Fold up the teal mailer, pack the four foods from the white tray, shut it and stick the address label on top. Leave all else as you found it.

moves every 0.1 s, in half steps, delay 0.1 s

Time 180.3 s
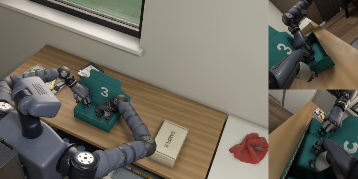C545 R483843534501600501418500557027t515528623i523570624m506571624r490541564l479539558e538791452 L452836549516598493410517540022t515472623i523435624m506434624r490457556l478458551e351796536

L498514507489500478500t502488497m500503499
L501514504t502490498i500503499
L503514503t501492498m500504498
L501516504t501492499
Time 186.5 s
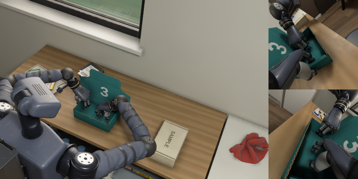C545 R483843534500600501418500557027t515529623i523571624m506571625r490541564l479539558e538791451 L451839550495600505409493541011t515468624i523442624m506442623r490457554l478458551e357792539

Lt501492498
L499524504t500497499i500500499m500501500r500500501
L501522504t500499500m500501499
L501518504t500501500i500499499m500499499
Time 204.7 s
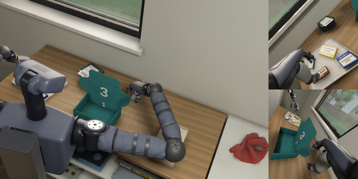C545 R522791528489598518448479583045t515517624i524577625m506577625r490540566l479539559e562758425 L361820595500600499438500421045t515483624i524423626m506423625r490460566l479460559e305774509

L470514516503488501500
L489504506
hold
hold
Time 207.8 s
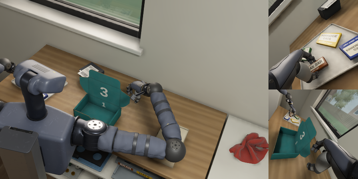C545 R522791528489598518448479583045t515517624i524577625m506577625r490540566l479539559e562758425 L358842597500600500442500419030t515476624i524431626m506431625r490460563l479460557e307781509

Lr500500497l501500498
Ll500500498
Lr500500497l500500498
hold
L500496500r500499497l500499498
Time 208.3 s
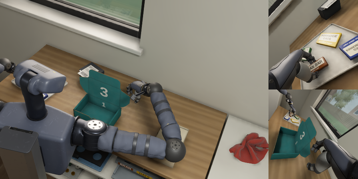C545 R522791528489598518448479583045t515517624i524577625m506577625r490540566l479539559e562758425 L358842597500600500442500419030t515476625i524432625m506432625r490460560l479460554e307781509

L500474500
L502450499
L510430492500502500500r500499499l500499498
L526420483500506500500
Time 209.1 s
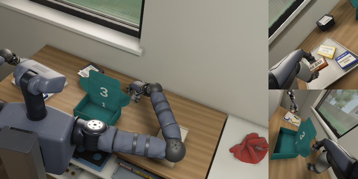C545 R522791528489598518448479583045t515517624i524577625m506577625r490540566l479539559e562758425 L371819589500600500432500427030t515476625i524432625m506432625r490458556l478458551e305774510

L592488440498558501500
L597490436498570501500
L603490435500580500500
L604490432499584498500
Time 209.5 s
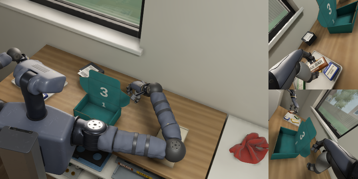C545 R522791528489598518448479583045t515517624i524577625m506577625r490540566l479539559e562758425 L391816576499600500407499464030t515476625i524432625m506432625r490458556l478458551e312777517

L607492433499582498500e567512558
L605496436500574500500
L605496440500560500500
L603498443498544501500
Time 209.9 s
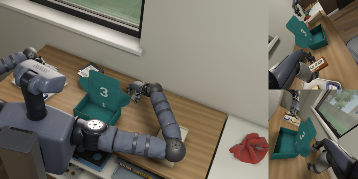C545 R522791528489598518448479583045t515517624i524577625m506577625r490540566l479539559e562758425 L413815562500600501402500521030t515476625i524432625m506432625r490458556l478458551e328780528

L603498449500526500500
L605500453501512497500e572504533
L607502454503506497500
L611504453505504496500
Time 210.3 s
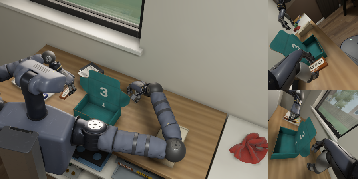C545 R522791528489598518448479583045t515517624i524577625m506577625r490540566l479539559e562758425 L436814551500600501408500538030t515476625i524432625m506432625r490458556l478458551e344781536

L613506454505504496500
L612508457507502496500
L607506461509502495500
L601506462509502495500e585496508
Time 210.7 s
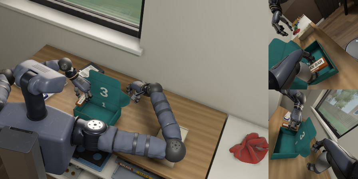C545 R522791528489598518448479583045t515517624i524577625m506577625r490540566l479539559e562758425 L460816541502600505409500540030t515476625i524432625m506432625r490458556l478458551e364783540

L592506467507502496500e579494503
L581508471507502496500
L565508479507502496500
L548504486
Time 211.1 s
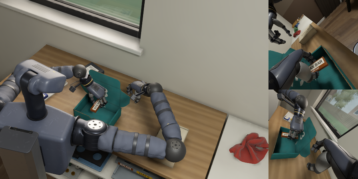C545 R522791528489598518448479583045t515517624i524577625m506577625r490540566l479539559e562758425 L479818535505599511409500542030t515476625i524432625m506432625r490458556l478458551e379782540

L527502493504500499500
hold
hold
hold
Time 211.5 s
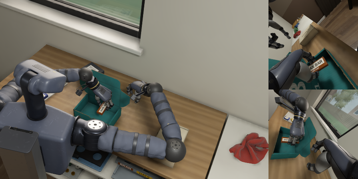C545 R522791528489598518448479583045t515517624i524577625m506577625r490540566l479539559e562758425 L484818533506599513409500542030t515476625i524432625m506432625r490458556l478458551e382782539

hold
L499534504498498501500
L501566508496498501500
L500580506491500503500
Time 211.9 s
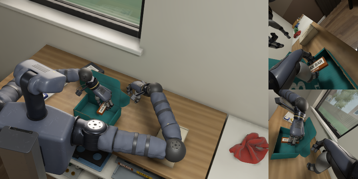C545 R522791528489598518448479583045t515517624i524577625m506577625r490540566l479539559e562758425 L484823534505599512409500541030t515476625i524432625m506432625r490458556l478458551e382786538

L501572504485500505500
L501562502485500507500
L501550502489500506500
L500538500
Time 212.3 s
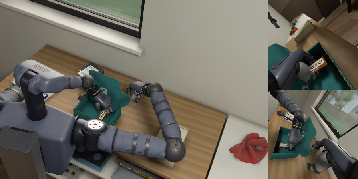C545 R522791528489598518448479583045t515517624i524577625m506577625r490540566l479539559e562758425 L484837535501600502409500542030t515476625i524432625m506432625r490458556l478458551e385793535

L500526500496500501500t501491498i500504499m500503499r500499500
L500514500t500497500i500501500m500501500
Lt500501500i500499500m500499500r500501500e501494504
Lt500502500i500498500m500498500r500501500
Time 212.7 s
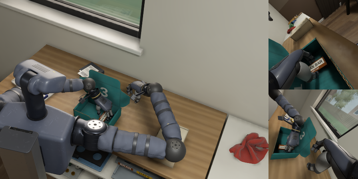C545 R522791528489598518448479583045t515517624i524577625m506577625r490540566l479539559e562758425 L484843535500600500409500542031t515477625i524431625m507431625r490458556l478458551e386794534

Lt500503500i500497500m500497500
Lt500504500i500496500m500496500
L498500501t500504500i500495500m500495500r500501504l500501504
Li500496500l500501503
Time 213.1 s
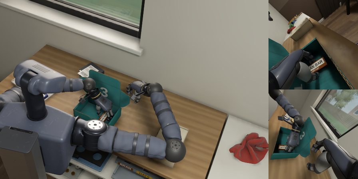C545 R522791528489598518448479583045t515517624i524577625m506577625r490540566l479539559e562758425 L484842535500600500409500542039t515481625i524427625m507427625r490459557l478458551e385793534

Lr500501507l501502505
Lm500499500l500500503
Lr500500504l500500503
Ll500500502
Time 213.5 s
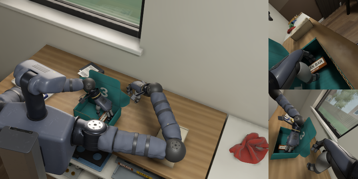C545 R522791528489598518448479583045t515517624i524577625m506577625r490540566l479539559e562758425 L484842535500600500409500542044t515483625i524424625m507424625r490460564l478460556e385794534

Lr500500502
Ll501500501
Ll501500501
L500494500
L500468500506500498500l500501501
L497436499511500496500
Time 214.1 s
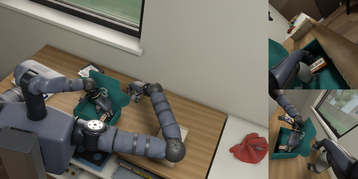C545 R522791528489598518448479583045t515517624i524577625m506577625r490540566l479539559e562758425 L484841535500600500409500542044t515483625i524424625m507424625r490460566l479460559e385792535

L491408499515500493500
L485396501516500492500
L477420506513500494500
L466454511
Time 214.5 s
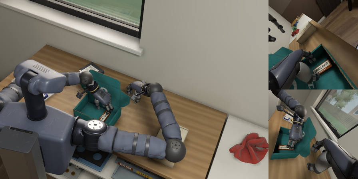C545 R522791528489598518448479583045t515517624i524577625m506577625r490540566l479539559e562758425 L482822535505599512409500542044t515483625i524424625m507424625r490460566l479461559e380784539

L444478523496498501500
L423484529493498504500e434490505
L402488534491498505500e416492500
L388488537491498503500e403494494
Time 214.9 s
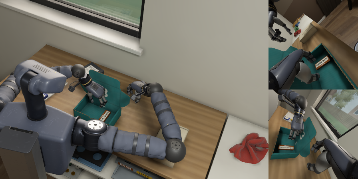C545 R522791528489598518448479583045t515517624i524577625m506577625r490540566l479539559e562758425 L469817540504599510409500541044t515483625i524424625m507424625r490460566l479461559e366782540

L379490542491496503500
L377494543491496505500
L382494543491496505500
L388494543493496504500t500501500i500499500m500499500
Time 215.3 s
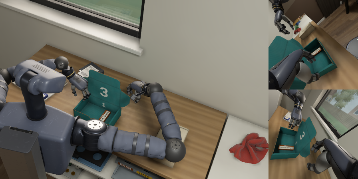C545 R522791528489598518448479583045t515517624i524577625m506577625r490540566l479539559e562758425 L443815549502600504408500538044t515483625i524424625m507424625r490460566l479461559e345781536

L401494539494494502500
L415496536496494501500t500503500i500496500m500496500e442486477
L430496538499494503500t500503500
L442496540499492503500t500503500i500497500
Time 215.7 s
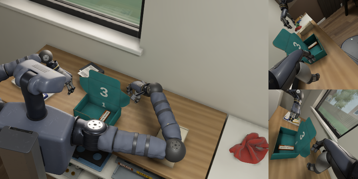C545 R522791528489598518448479583045t515517624i524577625m506577625r490540566l479539559e562758425 L423814557501600500406501534048t514485625i524422625m507421625r490460566l479461559e332779531

L451496543500490500500t501505500i500495500m500496500
L459496547500488500500t501503500i500497500
L462496550501486502500t500506500i500494500m500494500
L465496554501486502500t500504500i500497500m500497500
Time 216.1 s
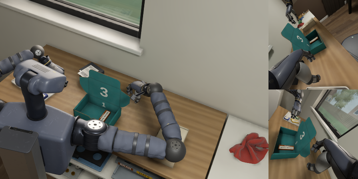C545 R522791528489598518448479583045t515517624i524577625m506577625r490540566l479539559e562758425 L413813567500600500404500527057t515489625i524417626m507417625r490460566l479461559e329778530

L466496557500486500500t500507500i500494500m500494500
L469498559500486500500t500504500
L467498559500486500500t500507500i500493500m500493500
L464500558500488500500
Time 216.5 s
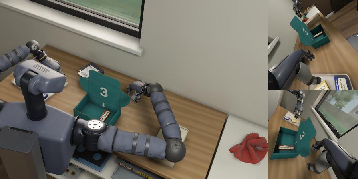C545 R522791528489598518448479583045t515517624i524577625m506577625r490540566l479539559e562758425 L406813579500600500401500516070t515496625i524410626m507410625r490460566l479461559e330777530

L459508560502488499500t500505500i500496500m500496500
L453522562503490501500
L452542560501492502500
L459552554500494500500
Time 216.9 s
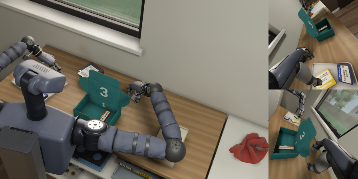C545 R522791528489598518448479583045t515517624i524577625m506577625r490540566l479539559e562758425 L396816592500600500400500508081t515502625i524406626m507406625r490460566l479461559e333778532

L475536533500496500500
L491512511
hold
hold
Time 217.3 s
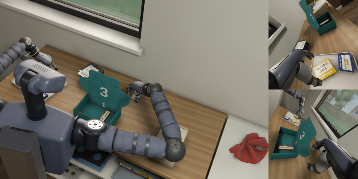C545 R522791528489598518448479583045t515517624i524577625m506577625r490540566l479539559e562758425 L392822598500600499400500506081t515502625i524405626m507405625r490460566l479461559e335779533

L502532499e499506498
L506566498
L506578498500502500500
L504572499
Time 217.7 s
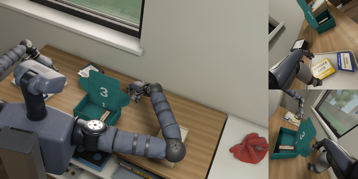C545 R522791528489598518448479583045t515517624i524577625m506577625r490540566l479539559e562758425 L393831598500600500400500506081t515502625i524405626m507405625r490460566l479461559e336783532

L501558497
L499542498
L500522500
L500508500
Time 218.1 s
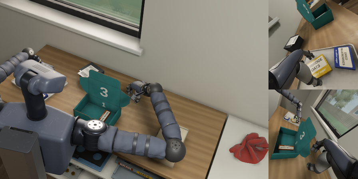C545 R522791528489598518448479583045t515517624i524577625m506577625r490540566l479539559e562758425 L393842597500600500400500507081t515502625i524405626m507405625r490460566l479461559e338787532

hold
Lt500498500i500503500m500504500
Lt500497500i500504500m500505500
Li500504500m500505500
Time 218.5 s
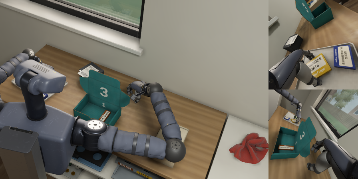C545 R522791528489598518448479583045t515517624i524577625m506577625r490540566l479539559e562758425 L393842597500600500400500507077t515500625i524408626m507409625r490460566l479461559e338787532

Lt500497500i500504500m500505500
Lt500497500i500504500m500505500
Li500504500m500505500
Lt500497500i500504500m500505500
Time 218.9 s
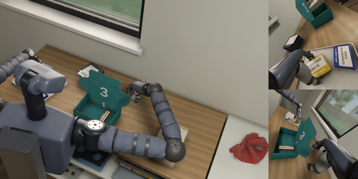C545 R522791528489598518448479583045t515517624i524577625m506577625r490540566l479539559e562758425 L393842598500600500400500507068t515497625i524414626m507414625r490460566l479461559e338787532

Lt500502500i500504500m499500500
Li500504500
Lt500497500i499500500m500502500
Lt500491500i499501500m500505499r500500498l500500499
Lt501486500i499503500m500506499r500500497l501500497
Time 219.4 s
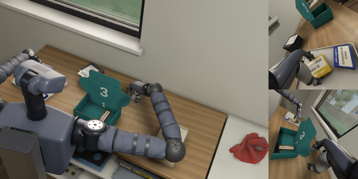C545 R522791528489598518448479583045t515517624i524577625m506577625r490540566l479539559e562758425 L393842598500600500400500507068t515498625i524415626m506415625r490460566l479461559e338787532

Lt500488500i500505500m500506499r500500497
Li500506500m500507499r500500497l501499497
Lt500489500r500500497
Lr500500497l500499498
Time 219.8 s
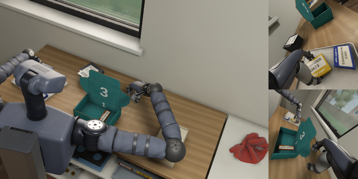C545 R522791528489598518448479583045t515517624i524577625m506577625r490540566l479539559e562758425 L393842598500600500400500507065t515496625i524415626m506416625r490460562l479460556e338787531

Lr500500497l500500498
L500496500
L500474500r500499497l500499498
L501448497
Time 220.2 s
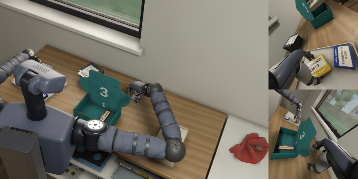C545 R522791528489598518448479583045t515517624i524577625m506577625r490540566l479539559e562758425 L393842597500600500400500507065t515496625i524416626m506416625r490460559l479460553e337786532

L507424489e480466502
L516410478500502500500r500499499l500499499
L532412458500506500500
L546426436500508500500
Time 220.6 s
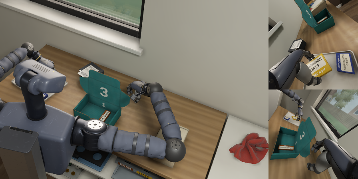C545 R522791528489598518448479583045t515517624i524577625m506577625r490540566l479539559e562758425 L395825594500600500400500508065t515496625i524416626m506416625r490459557l478458552e333780531

L559450415500514500500r499499499l500500499
L564472401500520500500
L569486391498524501500e495500497
L577488388497526499500e505502503
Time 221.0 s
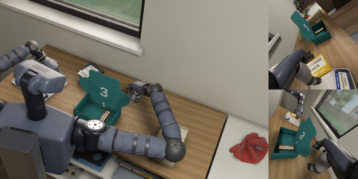C545 R522791528489598518448479583045t515517624i524577625m506577625r490540566l479539559e562758425 L408816575500600501402499520065t515496625i524416626m506416625r490458556l478458551e329779530

L585492400497524499500e525506513
L591496419499520498500e543506522
L600500438502514499500
L608504450504510499500
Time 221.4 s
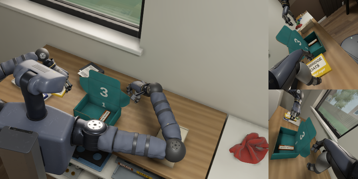C545 R522791528489598518448479583045t515517624i524577625m506577625r490540566l479539559e562758425 L426814556500600501406500535065t515496625i524416626m506416625r490458556l478458551e337780534

L612506457507506496500
L613508461509506495500
L608510464511504494500
L599510469511504494500
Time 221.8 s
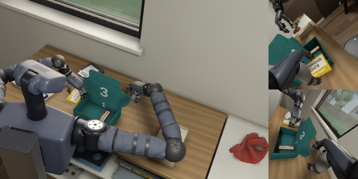C545 R522791528489598518448479583045t515517624i524577625m506577625r490540566l479539559e562758425 L450816547502600506408499540065t515496625i524416626m506416625r490458556l478458551e355782539

L583510477511502494500e564502508
L562508484509502495500e548498505
L533504491
hold
